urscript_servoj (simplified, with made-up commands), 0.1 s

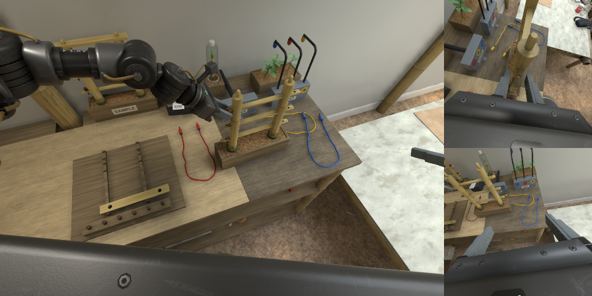R joints 85 105 -93 131 -32 0 -95, 423 -452 398, 69 37 -61, 48 -88 0, 110. L joints 85 30 -101 103 -33 -11 -90, 572 32 301, 30 -62 -72, -90 -43 0, 31. Torso joints 912. Base. Head 5 57. Camera 120 6 794, 54 4 -84, 8 -100 0
right: servoj([1.4894, 1.8253, -1.6170, 2.2818, -0.5542, -0.0070, -1.6501])
right: rq_move(0)
left: servoj([1.4807, 0.5273, -1.7667, 1.8021, -0.5825, -0.1905, -1.5629])
left: rq_move(184)
set_torso([0.912])
set_base([0.000, 0.000, 0.0000])
set_head([0.0810, 0.9987])

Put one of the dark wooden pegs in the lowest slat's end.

right: servoj([1.4855, 1.8188, -1.6235, 2.2895, -0.5464, -0.0153, -1.6529])
right: rq_move(93)
left: servoj([1.4875, 0.5369, -1.7641, 1.8132, -0.5880, -0.1880, -1.5583])
set_base([0.000, 0.000, 0.0003])
